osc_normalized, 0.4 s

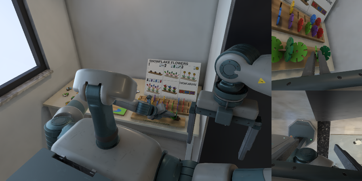R 185 -277 421, 0 0 -100, 0 -100 0, 128. L 670 -22 65, 66 -48 -58, 11 -70 71, 12. Base. Camera -216 -247 845, 74 40 -54, 44 -89 -5

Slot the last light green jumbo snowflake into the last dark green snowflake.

[0.000, 0.000, 0.000, 0.000, 0.000, 0.000, -1.00, -0.018, 0.130, 0.134, -0.008, 0.011, 0.001, 0.81, 0.000, 0.000, 0.000]
